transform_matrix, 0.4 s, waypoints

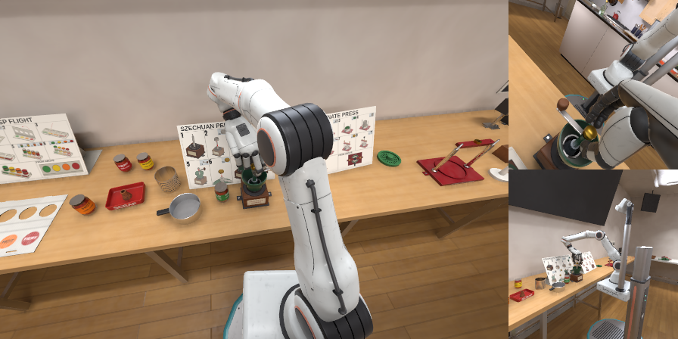R 523 147 1014, -1 -9 -100, -88 -47 5, 36, tips 21 38 176, 33 95 178, 9 95 178, -14 58 90, -31 57 80. Base. Head -1 48. Camera 21 156 1550, 67 -1 -75, -2 -100 0
matrix: 0.467 -0.884 -0.008 0.523 -0.881 -0.465 -0.086 0.147 0.073 0.047 -0.996 1.014; gripper: 0.036; thumb: 0.021 0.038 0.176; index: 0.033 0.095 0.178; middle: 0.009 0.095 0.178; ring: -0.014 0.058 0.090; little: -0.031 0.057 0.080
base: 0.000 0.000 0.000
head: -0.017 0.839

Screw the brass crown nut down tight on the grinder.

matrix: 0.977 -0.201 0.073 0.522 -0.195 -0.978 -0.071 0.145 0.086 0.055 -0.995 1.015; gripper: 0.035; index: 0.033 0.094 0.178; middle: 0.009 0.096 0.178; ring: -0.014 0.058 0.093; little: -0.030 0.057 0.083
